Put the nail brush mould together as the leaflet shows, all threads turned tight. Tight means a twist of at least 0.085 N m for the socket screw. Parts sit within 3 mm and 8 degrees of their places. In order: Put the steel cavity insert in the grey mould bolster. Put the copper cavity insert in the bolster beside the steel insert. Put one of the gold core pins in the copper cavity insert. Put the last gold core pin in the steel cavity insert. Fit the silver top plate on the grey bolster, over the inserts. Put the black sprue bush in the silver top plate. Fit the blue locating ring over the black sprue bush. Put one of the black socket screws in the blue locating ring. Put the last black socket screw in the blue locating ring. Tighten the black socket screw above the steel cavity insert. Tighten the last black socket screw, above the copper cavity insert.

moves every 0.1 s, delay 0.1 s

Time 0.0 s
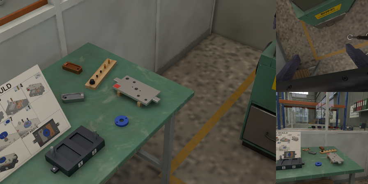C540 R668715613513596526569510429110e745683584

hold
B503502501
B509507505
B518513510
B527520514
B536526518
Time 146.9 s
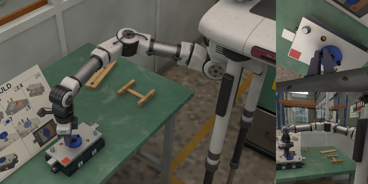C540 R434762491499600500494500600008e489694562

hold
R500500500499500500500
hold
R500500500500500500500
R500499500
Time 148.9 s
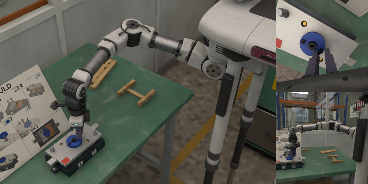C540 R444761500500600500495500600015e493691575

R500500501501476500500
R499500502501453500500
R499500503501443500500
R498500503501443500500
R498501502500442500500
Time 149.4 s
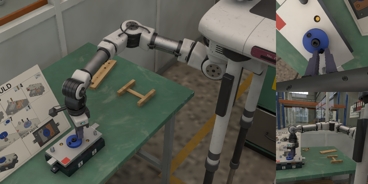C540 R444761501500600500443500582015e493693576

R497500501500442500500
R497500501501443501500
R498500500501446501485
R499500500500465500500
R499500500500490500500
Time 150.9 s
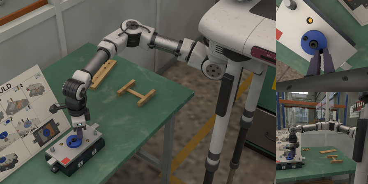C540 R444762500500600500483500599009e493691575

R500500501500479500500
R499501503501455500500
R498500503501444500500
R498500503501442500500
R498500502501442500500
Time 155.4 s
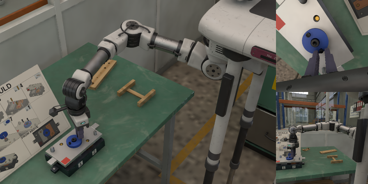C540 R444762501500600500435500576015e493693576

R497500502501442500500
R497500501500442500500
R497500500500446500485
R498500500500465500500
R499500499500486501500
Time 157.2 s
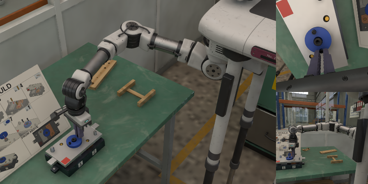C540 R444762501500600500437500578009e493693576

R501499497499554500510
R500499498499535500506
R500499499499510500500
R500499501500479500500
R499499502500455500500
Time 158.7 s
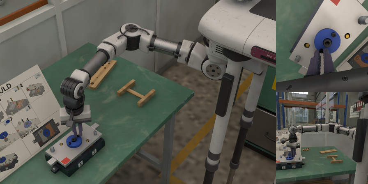C540 R443762502500600500401500486009e492696577

R503500499499556500500
R503500499499558499500
R503500498499558499500
R502500497499558500500
R501500497499558500500
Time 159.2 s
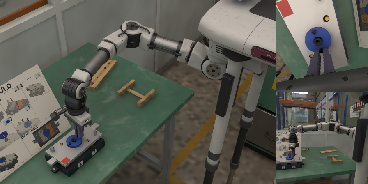C540 R444762501500600500446500584009e493692576

R501500497499554500510
R500500498499535500506
R500500499499510500500
R500500501500479500500
R499500503501455500500
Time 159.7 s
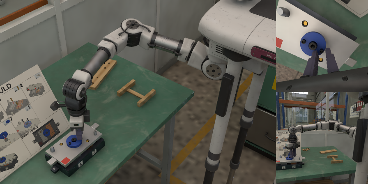C540 R444762500500600500490500599016e493690575

R498500503501444500500
R498500503501442500500
R498500502501442500500
R497500502500442500500
R497500501500442500500
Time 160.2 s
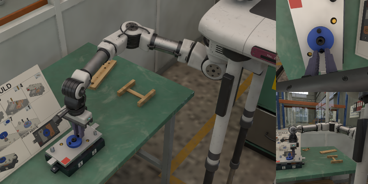C540 R444762501500600500409500542015e493694576

R497500501501446501485
R499500499501465500500
R500500499500490500500
R501500499499521500500
R503500499499545500500
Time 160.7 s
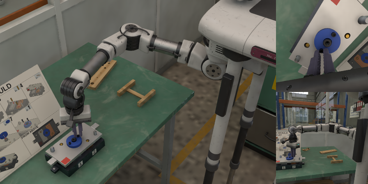C540 R443762502500600500400500494009e492696577

R503500499499556500500
R503500498499558500500
R502500498499558500500
R502500497499558500500
R501500497499558500500e500497498
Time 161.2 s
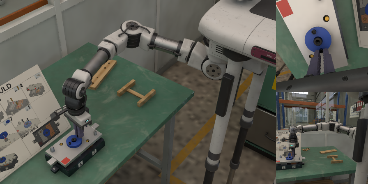C540 R444762501500600500446500584009e493692576

R501500497499554499510
R500500498499535500506
R500500500499510500500
R500500501500479500500
R499500502501455500500
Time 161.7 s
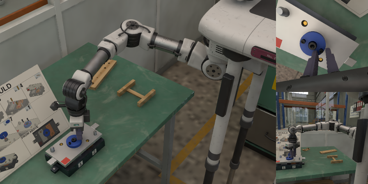C540 R445762500500600500482500598015e493692576

R498500503501444500500
R498500503501442500500
R498500502500442500500
R497500502500442500500
R497500502501442500500
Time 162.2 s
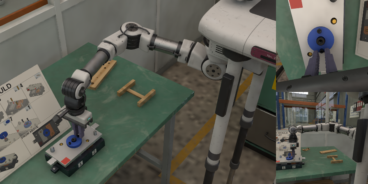C540 R444761501500600500409500542015e493695577

R498500500501446501485
R499500499500465501500
R499500500500490500500
R501500500500521499500
R503500500500545499500
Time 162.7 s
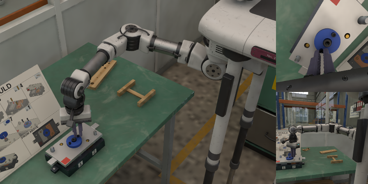C540 R443762502500600500401500486009e492697577

R503500499499556500500
R503500499499558500500
R503500498499558500500
R502500497499558499500
R501500497499558499500
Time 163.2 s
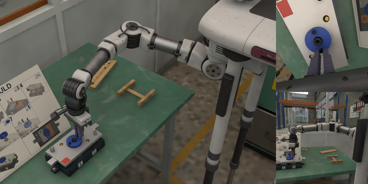C540 R444762501500600500437500578008e493694577

R501500497499554500500
R500500498499534500500
hold
R500500500500502500500
hold
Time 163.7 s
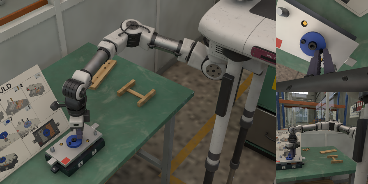C540 R445762500500600500494500600008e493691575

hold
R500500500500500500510
R500500500500497500506
R500500501500477500500
R499500503500455500500
R498500503501445500500
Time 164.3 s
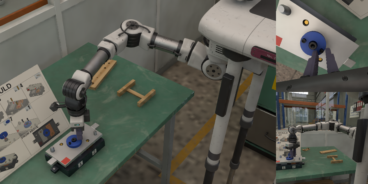C540 R445762500500600500472500596018e493693576

R498500503501443501500
R498500502501442501500
R497500502501442500500
R497500500501442500500
R498500500501446500486
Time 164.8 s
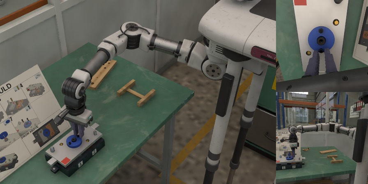C540 R443762502500600500403500522014e492696577

R499500500500465500500
R500500500500490500500
R501500500500521500500
R503500500500545500500
R503500499499556500500
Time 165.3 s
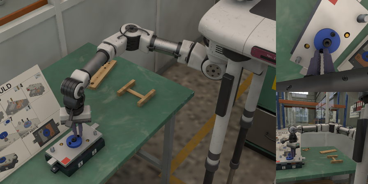C540 R443762502500600500400500504009e492696577

R503500499499557500500
R503500498499557500500
R502500498499558499500
R502500497499558499500
R501500497499554500510
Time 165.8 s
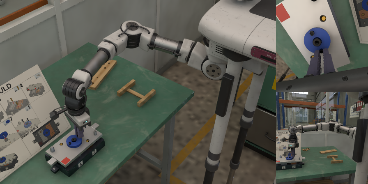C540 R444762501500600500445500584009e493693576

R501500498499535500506
R500500499499510500500
R500500501500479500500
R500500502501455500500
R499500503501445500500
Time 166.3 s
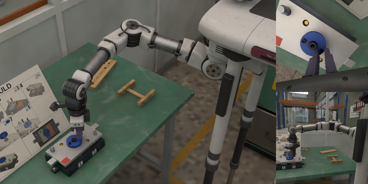C540 R444762500500600500481500598015e493691576

R498500503501443500500
R497500503501442500500
R497500502500442500500
R497500501500442500500
R497500500501446500485
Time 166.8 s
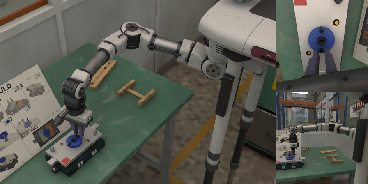C540 R443762502500600500403500523015e492696577

R498500499501465500500
R500500499500490500500
R501500500499520500500
R502500500499545500500
R503500500500556500500
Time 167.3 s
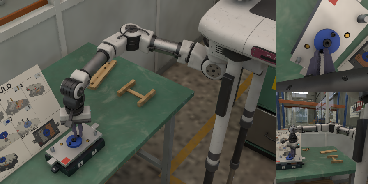C540 R443762501500600500400500494009e492696577

R503500499500558500500
R503499499499558500500
R503499498499558500500
R502499498499557499500
R502499498499554499510
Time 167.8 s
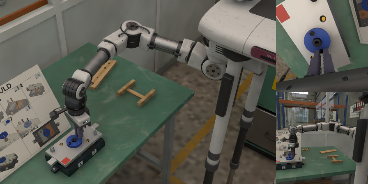C540 R444762501500600500455500589008e493692576

R501499498499535500506
R501499499500510500500
R501499501500479500500
R500499503500455500500
R498501503501444500500
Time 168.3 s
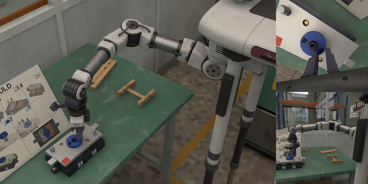C540 R445761500500600500482500598016e493691576

R498501502501442500500
R498500502501442500500
R497500502501442500500
R497500501501442500500
R497500500501446500486
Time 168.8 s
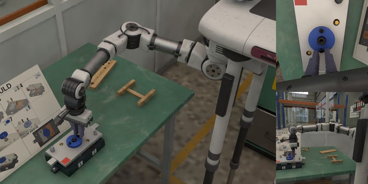C540 R443762502500600500402500522014e492696577

R498500500500466500500
R500500500500490500500
R501500500500520500500
R503500500499545500500
R503500499499556500500
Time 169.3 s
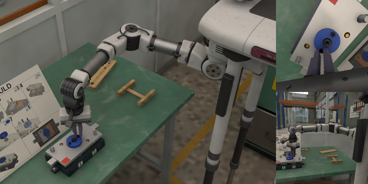C540 R443762502500600500400500494009e492696576

R503500499499558500500
R503500498499558500500
R502500498499558499500e500498499
R502500497499558499500
R501500497499554499510
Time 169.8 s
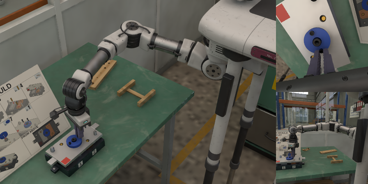C540 R444762501500600500446500584009e493693576

R501499498499535500506
R500499499500510500500
R500499501500479500500
R500499502500455500500
R499500504501444500500
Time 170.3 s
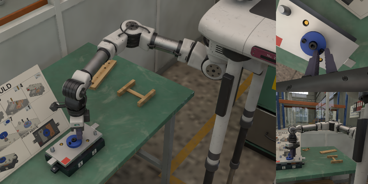C540 R444761500500600500482500598019e493692576

R498501503501442500500
R497501502501442500500
R497500501501442500500
R497500501500442500500
R497500500500446500485
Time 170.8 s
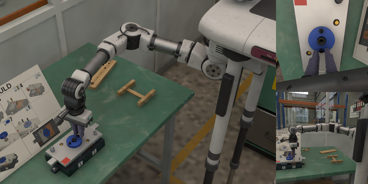C540 R443761501500600500402500522015e492696577

R498500500500465501500
R500500500500486501500
hold
R500500500
hold
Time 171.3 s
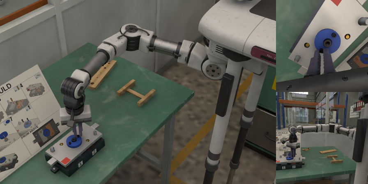C540 R443762502499600500402499480009e492697577

hold
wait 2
R502500500500524499500
R503500500500547499500
R503500499499557499500
R503500499499558499500
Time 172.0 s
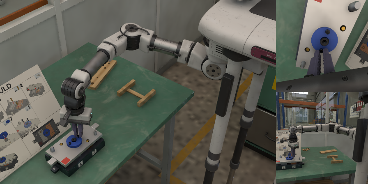C540 R443762502500600500406500535008e492696577

R503500498499558500500
R502500498499557500500
R502500497499557500500
R501500497499554499510
R500500498499535499506
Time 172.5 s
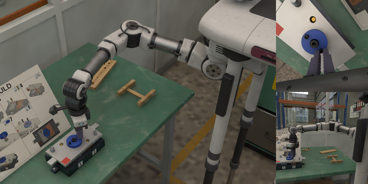C540 R444762500500600500483500599008e493692576

R500500499500510500500
R500500501500480500500
R499500502500455500500
R498500503501444500500
R498500503501442501500
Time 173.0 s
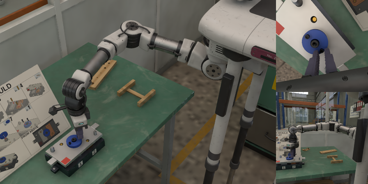C540 R444762501500600500444500583014e493693576

R498500502500442501500
R497500502501442500500
R497500501501442500500
R498500500501446500486
R498500500500466500500
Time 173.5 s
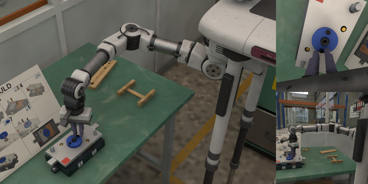C540 R443762502500600500400500492014e492697577

R499500500500490500500
R501500500500520500500
R503500500500545500500
R503500499499556500500
R503500499499558500500
